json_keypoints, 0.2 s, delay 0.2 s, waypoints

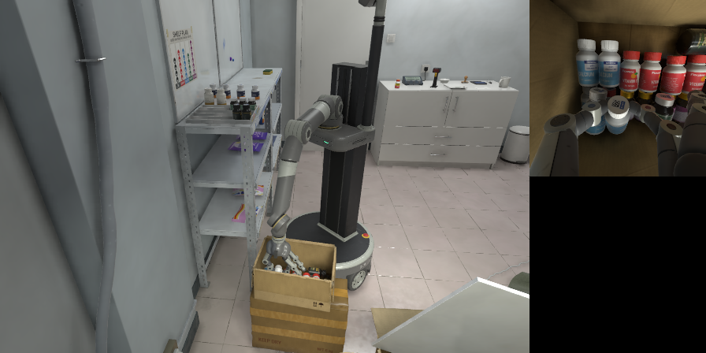R 602 238 484, 3 3 -100, -62 78 0, 31, tips 0 -28 175, 30 116 164, 0 27 178, -30 116 164. Base. Camera 1325 1140 1577, -53 -72 -46, -80 60 -3
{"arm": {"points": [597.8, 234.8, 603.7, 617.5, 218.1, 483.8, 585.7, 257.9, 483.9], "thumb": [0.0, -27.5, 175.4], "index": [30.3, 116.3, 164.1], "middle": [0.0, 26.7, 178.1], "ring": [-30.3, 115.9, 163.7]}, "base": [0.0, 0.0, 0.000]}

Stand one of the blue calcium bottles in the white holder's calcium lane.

{"arm": {"points": [635.1, 264.9, 665.4, 627.8, 235.7, 547.8, 604.7, 264.7, 547.8], "thumb": [0.0, -24.7, 174.8], "index": [30.3, 113.5, 166.2], "middle": [0.0, 23.0, 177.1], "ring": [-30.3, 111.7, 167.4]}, "base": [0.1, 0.0, -0.001]}
